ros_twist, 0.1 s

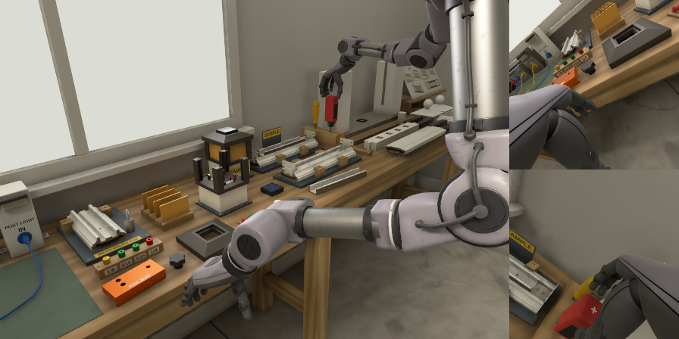R 529 -667 973, 0 0 -100, 97 -26 0, 58, tips 15 10 124, 24 83 126, 5 84 125, -14 84 122, -36 84 110. L 356 355 745, 0 0 -100, -100 0 0, 96, tips 15 12 123, 26 -105 124, 5 -106 125, -16 -106 122, -40 -102 103. Base. Camera -19 795 1264, 50 -78 -37, -85 -53 -4

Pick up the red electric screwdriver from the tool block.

right_twist: {linear: {x: 0.001, y: -0.003, z: -0.129}, angular: {x: 0.00, y: 0.00, z: 0.00}}
right_gripper: {position: 0.058}
right_thumb: {thumb_x: 0.000, thumb_y: 0.000, thumb_z: 0.000}
right_index: {index_x: 0.000, index_y: 0.000, index_z: 0.000}
right_middle: {middle_x: 0.000, middle_y: 0.000, middle_z: 0.000}
right_ring: {ring_x: 0.000, ring_y: 0.000, ring_z: 0.000}
right_little: {little_x: 0.000, little_y: 0.000, little_z: 0.000}
left_twist: {linear: {x: 0.000, y: 0.000, z: 0.000}, angular: {x: 0.00, y: 0.00, z: 0.00}}
left_gripper: {position: 0.096}
left_thumb: {thumb_x: 0.000, thumb_y: 0.000, thumb_z: 0.000}
left_index: {index_x: 0.000, index_y: 0.000, index_z: 0.000}
left_middle: {middle_x: 0.000, middle_y: 0.000, middle_z: 0.000}
left_ring: {ring_x: 0.000, ring_y: 0.000, ring_z: 0.000}
left_little: {little_x: 0.000, little_y: 0.000, little_z: 0.000}
cmd_vel: {linear: {x: 0.000, y: 0.000}, angular: {z: 0.00}}
